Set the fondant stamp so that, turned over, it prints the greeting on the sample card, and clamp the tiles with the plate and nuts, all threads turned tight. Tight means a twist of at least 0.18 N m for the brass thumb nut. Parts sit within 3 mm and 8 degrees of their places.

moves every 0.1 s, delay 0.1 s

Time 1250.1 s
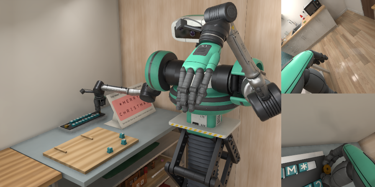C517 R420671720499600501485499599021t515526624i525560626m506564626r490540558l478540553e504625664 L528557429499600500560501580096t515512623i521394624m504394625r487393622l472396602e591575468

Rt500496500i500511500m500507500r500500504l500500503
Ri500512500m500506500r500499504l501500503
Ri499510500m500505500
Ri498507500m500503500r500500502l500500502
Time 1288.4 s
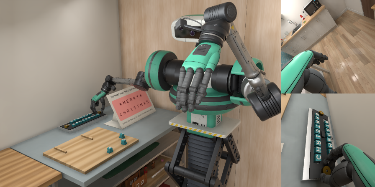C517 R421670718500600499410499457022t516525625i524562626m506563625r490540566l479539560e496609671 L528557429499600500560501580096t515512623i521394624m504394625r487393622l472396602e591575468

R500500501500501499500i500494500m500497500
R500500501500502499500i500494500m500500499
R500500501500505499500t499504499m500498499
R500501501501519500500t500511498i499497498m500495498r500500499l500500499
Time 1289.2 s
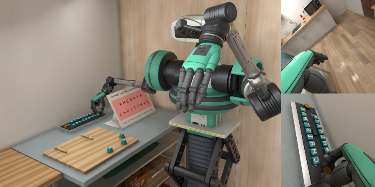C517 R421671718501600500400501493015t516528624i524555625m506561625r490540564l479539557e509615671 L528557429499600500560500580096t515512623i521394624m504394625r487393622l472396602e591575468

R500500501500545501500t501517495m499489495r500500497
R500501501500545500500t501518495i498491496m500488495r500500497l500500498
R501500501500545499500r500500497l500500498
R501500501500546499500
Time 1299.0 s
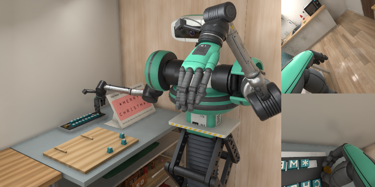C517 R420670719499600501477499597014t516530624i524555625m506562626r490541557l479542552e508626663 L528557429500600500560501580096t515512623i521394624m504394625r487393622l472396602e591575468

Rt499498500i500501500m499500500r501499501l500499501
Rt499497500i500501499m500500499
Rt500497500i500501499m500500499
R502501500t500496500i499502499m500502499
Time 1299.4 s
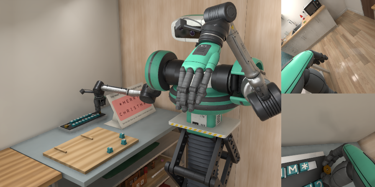C517 R420670719500600501485499599019t516527624i525558625m506566627r491540558l478541553e505626663 L528557429499600500560501580096t515512623i521394624m504394625r487393622l472396602e591575468

Rt500494501i500511500m500504499r499500503l501499502
Rt499493501i499513500m500504499r499500504l501498503
Rt499492501m500502499r500499503l501498503
Rt498492501i499502500r500500502l500498503
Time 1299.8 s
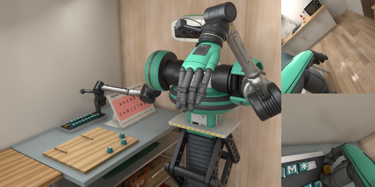C517 R421670719500600501485499599029t516526624i524570625m506570625r490540561l479539555e505626663 L528557429499600500560501580096t515512623i521394624m504394625r487393622l472396602e591575468

Rt498491501r500500502l500500502
Rt497491501i500498501l500500502
Rt497490501r500500502
Rt497490501l500500502
Rt497489501r500500502
Rr500501501
Rt496488501e503491508
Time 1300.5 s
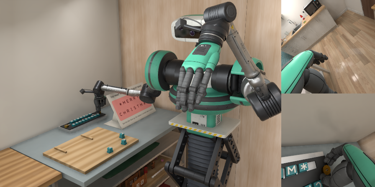C517 R420670720500600501486499599030t516525624i523569626m506570625r490539565l479538559e504626663 L528557429500600500560501580096t515512623i521394624m504394625r487393622l472396602e591575468

Re506483514
Rt496487501e506479517
Re506479515
Rt496487501e503484511
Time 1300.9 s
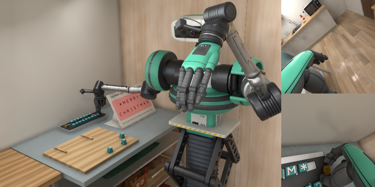C517 R420670720500600501486499599030t516524624i523569626m506570625r490540566l479539559e506620667 L528557429500600500560501580096t515512623i521394624m504394625r487393622l472396602e591575468

Rt496486501
Rt496486500
hold
Rt495485500
hold
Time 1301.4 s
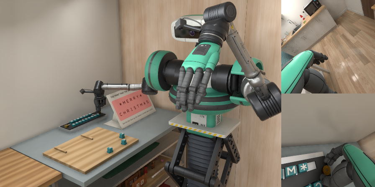C517 R420671720500600501486499599031t516524624i523569626m506570625r490540566l479539559e507616670 L528557429500600500560501580096t515512623i521394624m504394625r487393622l472396602e591575468

R502500497499495500500t495484501
R502500496499480499500e516507498
R503499496499464499500e525512496
R502498497499455500500e527510496
R501499499499454501500t501501500e520507497
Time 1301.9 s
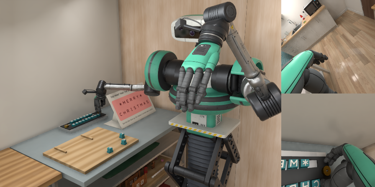C517 R421671719501600500462500593043t511511625i523569626m506570625r490540566l479539559e512619669 L528557429500600500560501580096t515512623i521394624m504394625r487393622l472396602e591575468

R500500500500455501500t504512500
R500501500500455501500t504515500
R500499500500454500500e497489507
R500499500499454500500
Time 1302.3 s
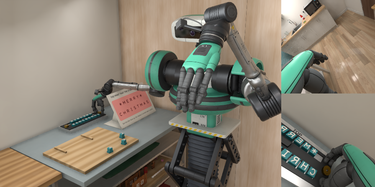C517 R421671718501600500415500553036t514519625i523569626m506570625r490540566l479539559e518618669 L528557429499600500560501580096t515512623i521394624m504394625r487393622l472396602e591575468

R500499500499454501500
R500499500499456501500t500504500i500495500m501498501
R499499501499458501500t500506500i500493500m501496501
R499499501499461500500t500506499i500493499m500496500
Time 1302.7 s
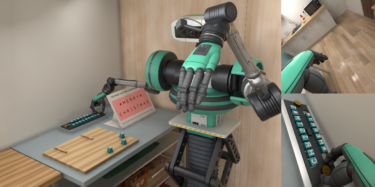C517 R421671718501600500400501493029t515524625i524568626m506569625r490540566l479539559e510615671 L528557429499600500560501580096t515512623i521394624m504394625r487393622l472396602e591575468

R499499500500472501500t500501499i500493499m500494499
Ri500494500m500494500
Ri500498500
R500499500500501499500i500502500m500495500
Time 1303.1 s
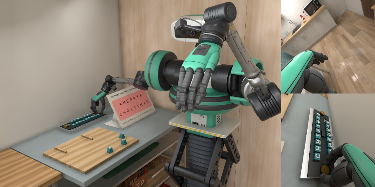C517 R421671718500600500410500456022t515525625i524561625m506563625r490540566l479539559e496609671 L528557429499600500560501580096t515512623i521394624m504394625r487393622l472396602e591575468

Rm500494500
R500500500500501500500i500501500m500494500
R500501500500510500500t500509498i499495499m499497498
R501503500500522500500t501520495i499490497m499494495r500500498l500501498
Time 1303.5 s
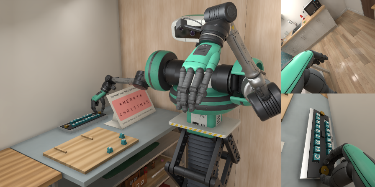C517 R421670718500600500410500457021t515524625i524562626m507558626r490540566l479539559e496608671 L528557429499600500560501580096t515512623i521394624m504394625r487393622l472396602e591575468

R501502499500531500500t503529490i498487495m499490493r500500497l501500497
R500501498500534500500t505532488i498486494m499487493l501501497
R499501498500534500500t506530489r500500497l501501497e530516495
R499501498500534500500t508530489m500485493r500500497e523517492
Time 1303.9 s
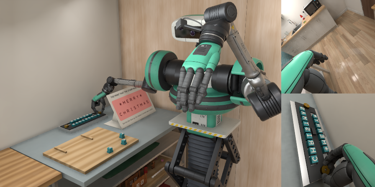C517 R421671718501600500400501492016t512527623i524558625m506558625r491540563l479539557e509614671 L528557429499600500560501580096t515512623i521394624m504394625r487393622l472396602e591575468

R499501498500534500500l500500498
R499501497500534500500t509530489r499500497l500500498
R499502497500533500500
R499502497500534500500t511530489i496487495m497483491r500501497l500501498
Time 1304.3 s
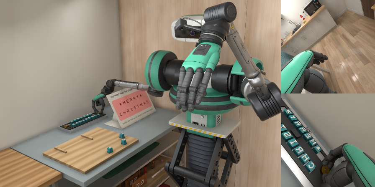C517 R421671719501600500407500538015t510528623i525557624m509559625r490540560l479540554e517619669 L528557429499600500561501580096t515512623i521394624m504394625r487393622l472396602e591575468

R498502496500534500500
R498502496499534500500t512530489l500501498
R497502496499534500500t513530489i497486494m494482490r499501499
R497502496500534500500
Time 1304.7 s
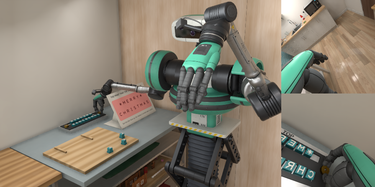C517 R422671719500600501430500571016t510528623i524558625m511560625r490541557l479541552e516623666 L528557429499600500561501580096t515512623i521394624m504394625r487393622l472396602e591575468

R497502496500534499500
R497501497500533499500t512526492i497486495m503487494r500501499
R496501497500524500500t506511497i498493498m503497499r500501500
R495502497500512500500t500498500i499498499m500503501r500499500
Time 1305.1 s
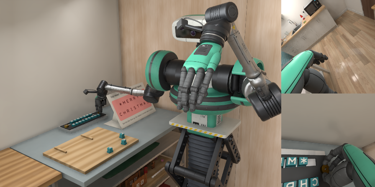C517 R422671719500600500475500597012t512530623i524560625m502555623r490542556l478541551e508626663 L529557429499600500560501580096t515512623i521394624m504394625r487393622l472396602e591575468

R494502497t499497500i499499499m499503501r500499500
Rt501496500i499500499m499502500
Rt501497500i500501500m500502500
Rt501496500i500503500m500503499
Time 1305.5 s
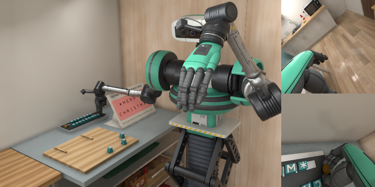C517 R422671719500600500485500599019t511527623i524562625m502560625r490541556l478541551e505626662 L528557429499600500560501580096t515512623i521394624m504394625r487393622l472396602e591575468

Rt502497501i500507500m501507500r500499502l500499501
Rt502499501i500508500m504508500r500499506l500498505
Rt503500501i500508500m504506500r500499505l500499504
Rt504500500i500506500m504502500
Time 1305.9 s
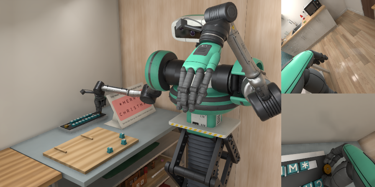C517 R421671718500600500485500599028t511524624i523567625m503568625r490540559l478540553e505626662 L528557429499600500560501580096t515512623i521394624m504394625r487393622l472396602e591575468

R500500500t505500500m502499500r500500502l500501503
R500498501t504502500m501500500r500500504l501499504
Rt503506500i500497500m500499500r500501503l501499503
Rt502511498i500493500m500496499r500501499l501500499
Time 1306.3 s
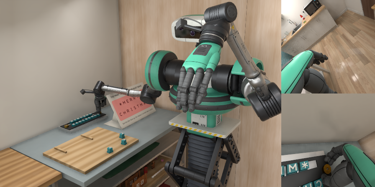C517 R421671718500600500485500599031t514526624i524573625m507570625r490540563l478540557e505626662 L528557429499600500560501580096t515512623i521394624m504394625r487393622l472396602e591575468

Rt501513497i499492499m500494498r500500497
Rt499494501i500499501m500500501r500500502l500500502
Rt499491501m500503501r500500502l500500502
Rt499490501m500503501r500500502
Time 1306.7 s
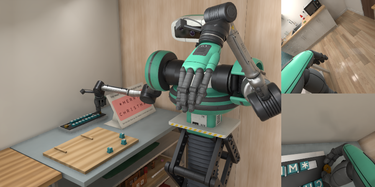C517 R421670718500600500485500599020t516531623i523566625m507567624r490540563l479540557e505626662 L528557429499600500560500580096t515512623i521394624m504394625r487393622l472396602e591575468

Rt500496501i500501500r500500501l500500501e503490509
Rm499500500e505482515
Rm500499500e506478517
R501499500e504479515
